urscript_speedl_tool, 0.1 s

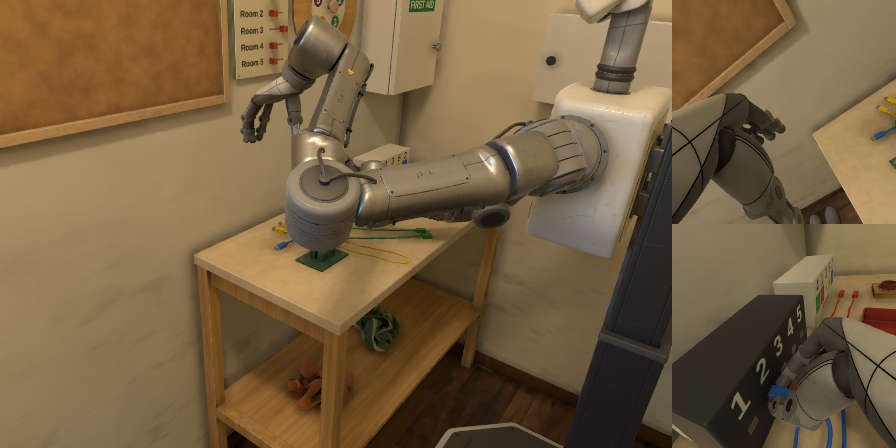R 51 632 1522, -59 72 35, 50 -1 87, 3, tips 16 37 134, 17 65 135, 7 49 68, -11 47 60. L -103 320 1048, 0 100 0, 81 0 -58, 104, tips 9 10 133, 25 -112 135, 6 -113 135, -11 -113 131. Base. Camera 1511, 2 43 90, 100 -5 0

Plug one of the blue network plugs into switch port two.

speedl(in_tool([0.001, 0.004, -0.010, 0.00, 0.00, 0.00]), a=5) # right
rq_move(246) # right
set_thumb([0.000, 0.000, 0.000]) # right
set_index([0.000, 0.016, -0.009]) # right
set_middle([0.000, 0.000, 0.000]) # right
set_ring([0.000, 0.000, 0.000]) # right
speedl(in_tool([0.000, 0.000, 0.000, 0.00, 0.00, 0.00]), a=5) # left
rq_move(0) # left
set_thumb([0.000, 0.000, 0.000]) # left
set_index([0.000, 0.000, 0.000]) # left
set_middle([0.000, 0.000, 0.000]) # left
set_ring([0.000, 0.000, 0.000]) # left
set_base([0.000, 0.000, 0.00])
